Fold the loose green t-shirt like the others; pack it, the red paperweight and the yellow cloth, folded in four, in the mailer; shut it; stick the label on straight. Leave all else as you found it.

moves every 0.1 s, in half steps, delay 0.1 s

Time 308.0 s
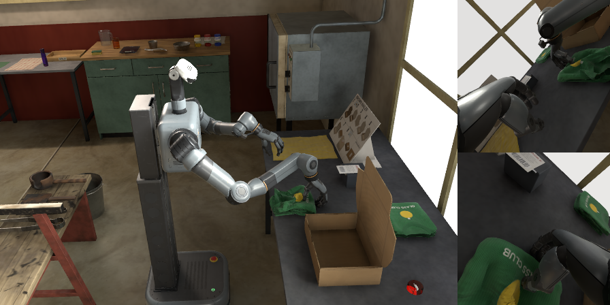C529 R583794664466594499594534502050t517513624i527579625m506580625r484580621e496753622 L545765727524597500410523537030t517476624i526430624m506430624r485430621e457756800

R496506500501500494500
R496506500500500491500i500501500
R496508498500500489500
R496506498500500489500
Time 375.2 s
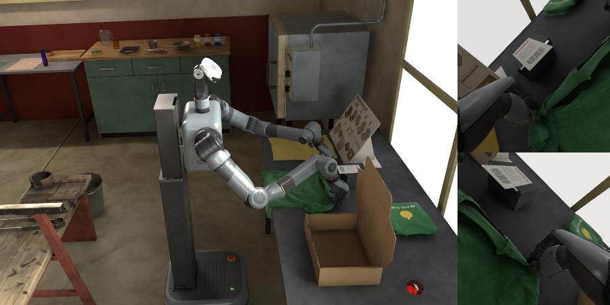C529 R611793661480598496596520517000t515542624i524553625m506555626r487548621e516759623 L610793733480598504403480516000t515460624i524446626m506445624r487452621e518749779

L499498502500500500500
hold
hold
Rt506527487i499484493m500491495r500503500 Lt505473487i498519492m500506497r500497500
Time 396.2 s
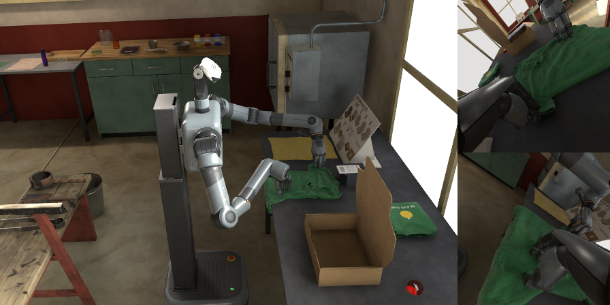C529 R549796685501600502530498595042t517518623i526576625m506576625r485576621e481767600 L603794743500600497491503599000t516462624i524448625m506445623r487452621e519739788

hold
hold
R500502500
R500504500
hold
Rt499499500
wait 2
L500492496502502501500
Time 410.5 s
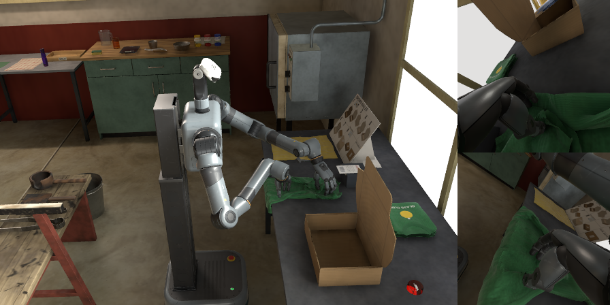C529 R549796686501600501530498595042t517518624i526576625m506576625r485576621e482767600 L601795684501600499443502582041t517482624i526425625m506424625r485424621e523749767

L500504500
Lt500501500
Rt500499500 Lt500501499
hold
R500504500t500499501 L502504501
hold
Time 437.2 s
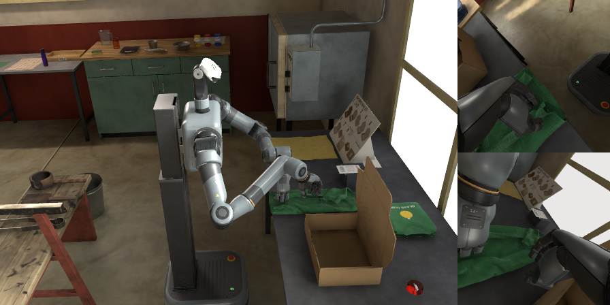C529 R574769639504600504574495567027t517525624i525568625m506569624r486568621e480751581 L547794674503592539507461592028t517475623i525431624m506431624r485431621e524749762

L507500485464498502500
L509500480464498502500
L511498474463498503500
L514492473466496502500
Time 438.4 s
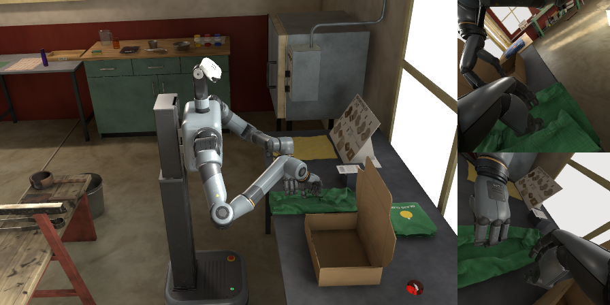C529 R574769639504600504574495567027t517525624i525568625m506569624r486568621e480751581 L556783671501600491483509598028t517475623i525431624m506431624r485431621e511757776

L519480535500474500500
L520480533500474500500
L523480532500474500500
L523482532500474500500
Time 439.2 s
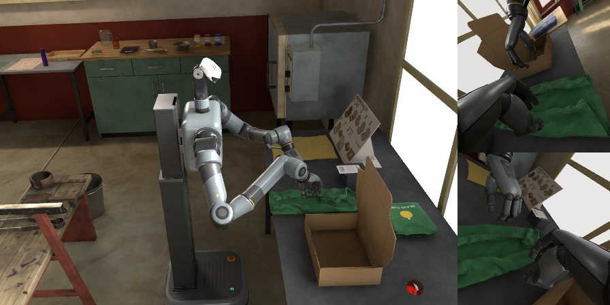C529 R574769639504600504574495567027t517525624i525568625m506569624r486568621e480751581 L566775684504600493448508585028t517475623i525431624m506431624r485431621e507758781

L535490524502476501500
L538492523502476501500
L536494523502476501500
L538492523502476501500
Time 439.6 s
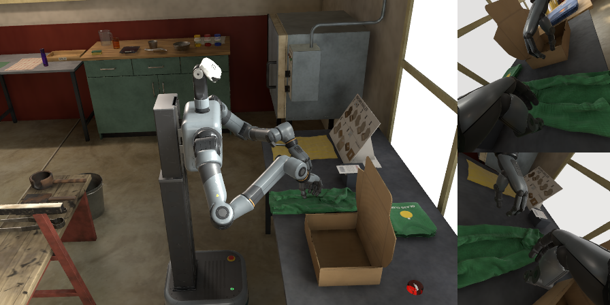C529 R574769639504600504574495567027t517525624i525568625m506569624r486568621e480751581 L574773691504600495432507573028t517475623i525431624m506431624r485431621e508757780

L538492523502478501500
L537492521502478501500
L529494517502480501500
L520496513500486500500
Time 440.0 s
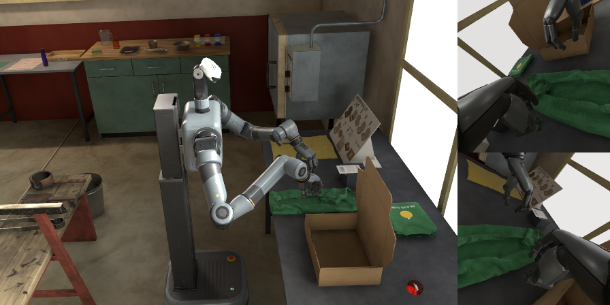C529 R574769639504600504574495567027t517525624i525568625m506569624r486568621e480751581 L581772695504600496421505562028t517475623i525431624m506431624r485431621e510756779

L510498507
L503498503501498498500
hold
L500500500
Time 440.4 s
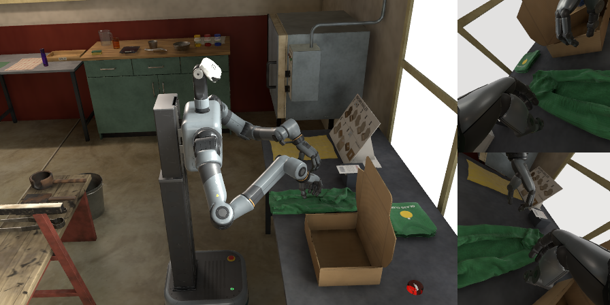C529 R574769639504600504574495567027t517525624i525568625m506569624r486568621e480751581 L584771697504600497418505556028t517475623i525431624m506431624r485431621e510756779

B502500500
B510500500
B524500500
B534500500
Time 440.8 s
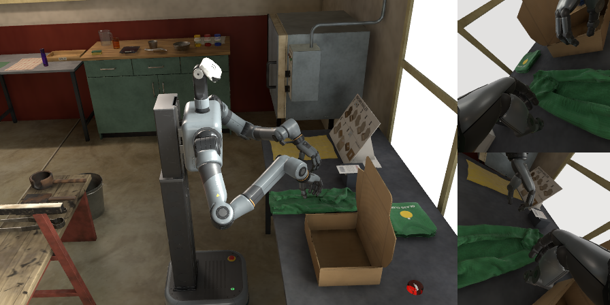C529 R576768639504600504574494567027t517525624i525568625m506569624r486568621e485751581 L586771697505600497418506556028t517475623i525431624m506431624r485431621e515756779

B533500500
B520500500
hold
R483490499499500497500
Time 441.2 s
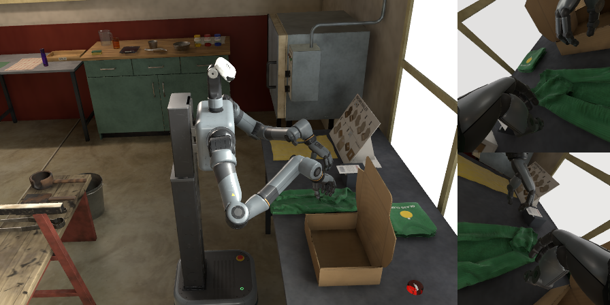C529 R590770639503600504574495567027t517525624i525568625m506569624r486568621e494751581 L600773697503600497418504556028t517475623i525431624m506431624r485431621e524756779

R483492499
hold
hold
hold
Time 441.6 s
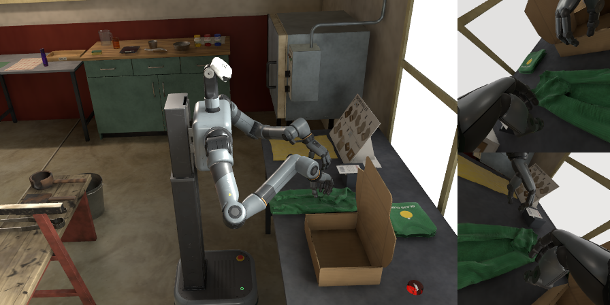C529 R587768639504600503574494567027t517525624i525568625m506569624r486568621e494751581 L597771697505600497418506557028t517475623i525431624m506431624r485431621e524756779

hold
hold
R497498501
Ri500501500r500501500 Lt500501500i500499500m500499500r500499500
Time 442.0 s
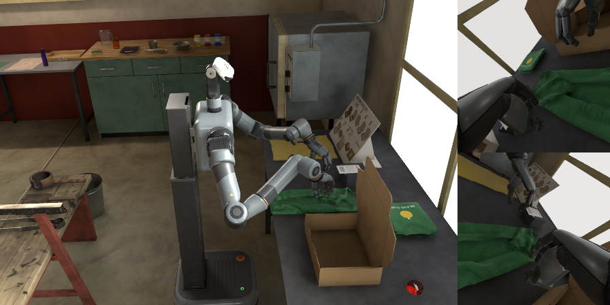C529 R588769639504600503574495567027t517525624i525568625m506569624r486568621e494751581 L598771697505600497418505557028t517475623i525431624m506431624r485431621e524756779

R510504502500504500500t500494500i501507500m500506500r499506500 L509502495t500507500i501493500m500493500r499493500
R521504507499510502500t500492500i501508500m500507500r499508500 L518502488502498501500i501493500m500493500r499492500
R536508512499518502500m500506500 L532504482501494503500t500506500
R552512516498526504500t500497500 L544506474501492503500m500498500
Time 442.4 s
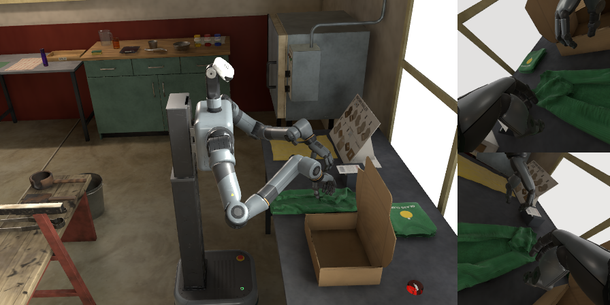C529 R591769640503600503577496563039t517519624i526575625m506575624r485575621e498752583 L600772695504600498417505556040t517481624i526425624m506425624r485425621e527755776

R561516521498530504500 L553508469503492503500
R563514521498532504500 L556508468503492503500
R562514519498532504500 L553508469501492503500
R561514516499530502500 L550508472501492503500
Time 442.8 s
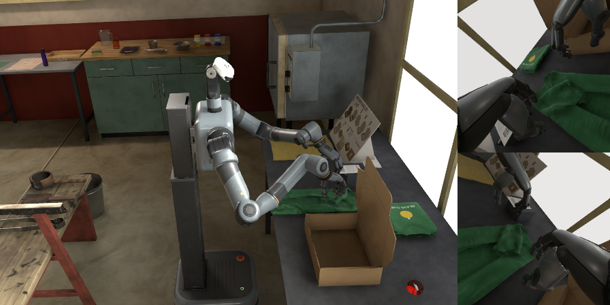C529 R602772644501600501588499547043t517517624i526576625m506576624r485577621e507753588 L610773690501600499414501551042t517483624i526424624m506424624r485423621e533753768

R562518514498530504500 L549512474501494503500
R566522510498528504500 L550516476503494503500
R569522507498528504500 L551520479503494503500
R569522507498528504500 L550520481501494503500
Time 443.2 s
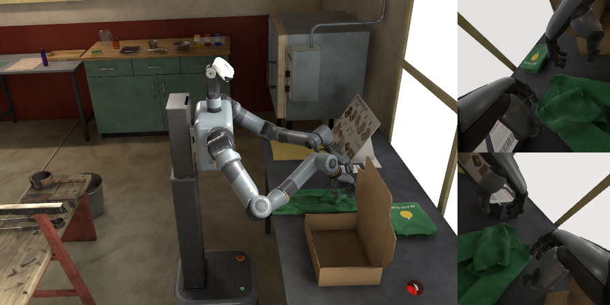C529 R617777648497600500597503524043t517517624i526576625m506576624r485577621e521754599 L622777684497600501411497546042t517483624i526424624m506424624r485423621e541747756

R565526507500526504500 L547524484501496503500
R557534506501518503500 L543530486502498501500
R545536502500510500500 L535534489
R530534500 L525532494
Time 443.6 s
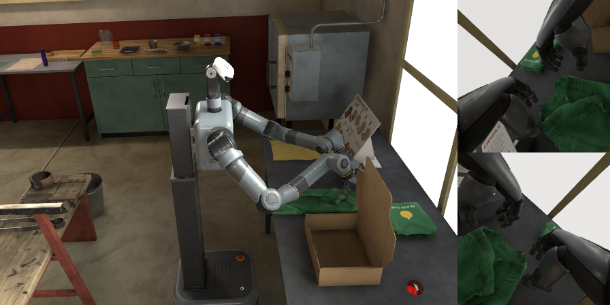C529 R629782649494600500599506509043t517517624i526576625m506576624r485577621e528752606 L631782681495600502410494544042t517483624i526424624m506424624r485423621e544743749

R518522499 L512522497
hold
L500500500500498500500
hold
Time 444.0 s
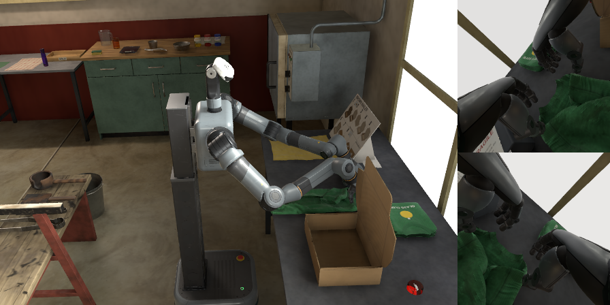C529 R634787649495600500600505508043t517517624i526576625m506576624r485577621e530752609 L635787680495600502410495544042t517483624i526424624m506424624r485423621e544742745

hold
R500504500 L500502500
R500510500 L499508502
R499518502499502502500 L497516501500502500500
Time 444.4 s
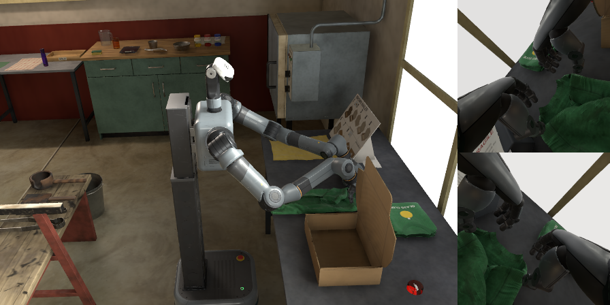C529 R634787649495600500600505508043t517517624i526576625m506576624r485577621e530753609 L635787680495600502410494543042t517483624i526424624m506424624r485423621e544742745

R501524503 L496524500
R503526503 L496528500
R501528503499500502500 L495530502501502503500
R498524504 L496526500
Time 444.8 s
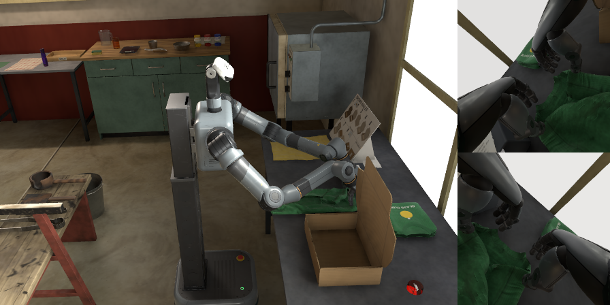C529 R634792649494600499600506507043t517517624i526576625m506576624r485577621e530753610 L634791680495600502410494544042t517483624i526424624m506424624r485423621e543743744

R499518502 L497518501
R499510502 L497510501
L499504502
R500502500
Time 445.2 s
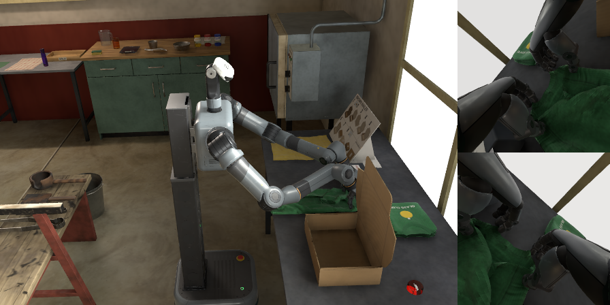C529 R634795650493600499600507507043t517517624i526576625m506576624r485577621e530754611 L633796680494600503411493545042t517483624i526424624m506424624r485423621e543744744

hold
hold
R500500500 L500500500
R500504500 L500504500
R500506500 L498508499
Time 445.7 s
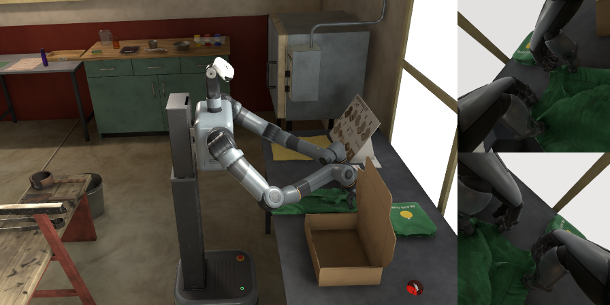C529 R634796650493600499600507507043t517517624i526576625m506576624r485577621e530754612 L633796680494600503411493545042t517483624i526424624m506424624r485423621e543744744

R498508499 L498508499
R497508501 L500508500
R497510501 L499508502
L499510502
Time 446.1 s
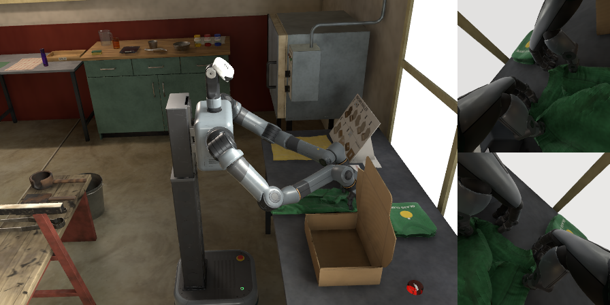C529 R634797650494600499600506507043t517517624i526576625m506576624r485577621e530754612 L633797680494600503411493545042t517483624i526424624m506424624r485423621e543745743

R500512500501500503500
L500510500i500499501
L500512500
hold
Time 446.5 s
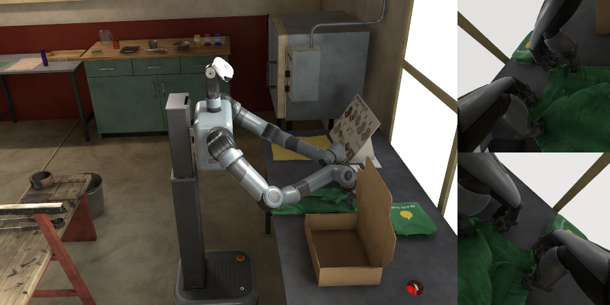C529 R634797650494600500600506507043t517517624i526576624m506576624r485577621e530754612 L633797680495600502411494545042t517483624i526424625m506424624r485423621e542745743

hold
Rt500506499i500496500m500496500r500495500 L499512502t500495500i500505500m500505500r500505500
Rt500506500
Ri500496500m500496500r500494500 Lt500495500i499506500m500505500r500505500
Rt500504500i500495500m500496500r500494500 Lt500496500i499506500m500505500r500505500
Rt500505500m500496500r500494500 Lt500496500i499506500m500505500r500505500
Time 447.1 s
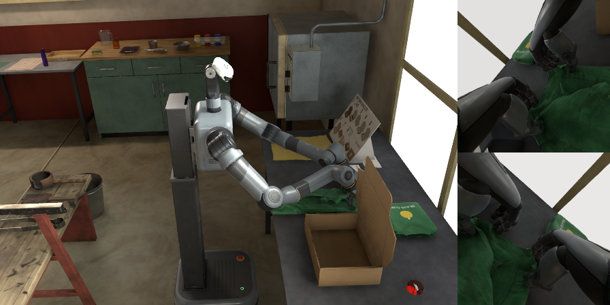C529 R634797650494600500600506507036t516521624i526574625m506572624r485571621e530755612 L633797680495600502411494545034t517479624i526429625m506429624r485429621e542745743

Ri500495500m500496500r501494500 Lt500495500i499506500m500505500r500505500
Rt501505500i500495500m500496500r501494500 Lt500495500i499506500m500505500r500505500
Rt501506500i500495500m500496500r501494500 Lt500494500i499506500m500505500r500505500
Ri500495500m500496500r501494500 Lt500494500i499506500m500505500r500505500
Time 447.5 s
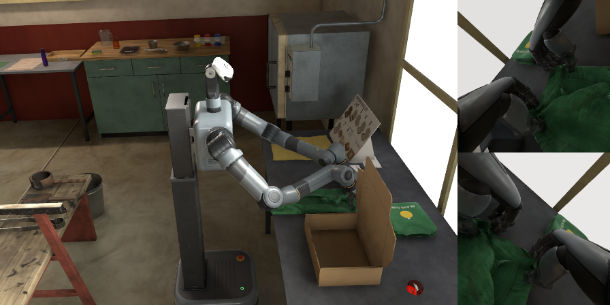C529 R634797650493600500600507507028t516524624i526570625m506567624r486563621e530754612 L633797680494600503411494545024t516476624i525436625m506436625r486435621e542745743

R500514500t500507500i499494500m500496501r501494500 Lt500493500i499506500m500505500r500505500
Rt500502499i499494500m500495500r501494500 Lt501493500i499506500m500505500r500505500
R501512498i499494500m500495500r501494500 Lt501497499i499507499m500506499r500505500
Ri499494499m500494499r501494499 Li499507499m500506499r500505500
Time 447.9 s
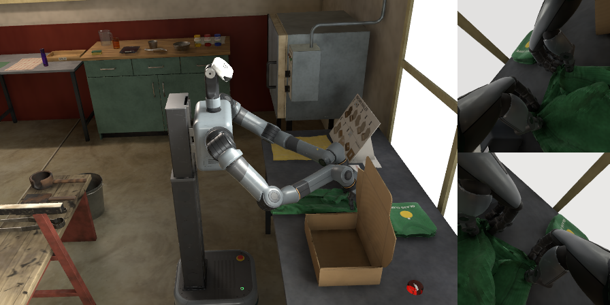C529 R633797650493600500600507507022t516525624i525565625m506562625r487556621e530754612 L633797680494600503411494545016t516473625i524442625m506440625r486441621e542745743

Rt501502500i499493500m500495500r501494499 Li499506500m500506500r500505500
R501512498i499494500m500495500r500495500 Li500505500m500505500r500505500
Ri499494500m500495500 Li500505499m500506500r500505500
R500514500i499492499m500494500 Lm500506500r500506500
